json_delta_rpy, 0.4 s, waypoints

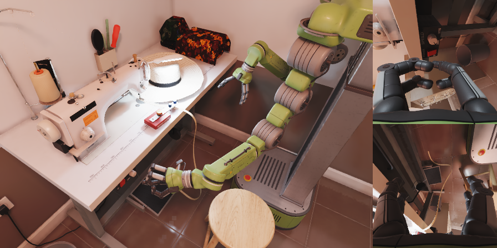R 371 32 734, 27 21 -94, -96 18 -23, 126, tips 18 -74 147, 18 74 147, -18 74 147, -18 -74 147. L 428 692 706, 86 40 -31, -31 -5 -95, 0, tips 1 0 147, 18 -11 109, -18 -11 108, -18 11 109. Base. Camera 67 1037 1455, 36 -63 -68, -85 -52 3

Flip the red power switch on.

{"right": {"position": {"x": 0.1, "y": 0.1, "z": -0.4}, "ring": {"ring_x": 0.0, "ring_y": 0.1, "ring_z": 0.0}}, "left": {"position": {"x": 29.7, "y": 16.9, "z": 0.1}, "rotation": {"roll": 0.3, "pitch": 0.4, "yaw": 0.0}, "thumb": {"thumb_x": -0.6, "thumb_y": 0.7, "thumb_z": -0.6}, "index": {"index_x": 0.0, "index_y": 0.1, "index_z": 0.1}, "middle": {"middle_x": 0.0, "middle_y": -0.1, "middle_z": -0.1}, "ring": {"ring_x": 0.0, "ring_y": -0.7, "ring_z": 0.4}}, "base": {"forward": -0.2, "left": 0.0, "turn_left": 0.0}}
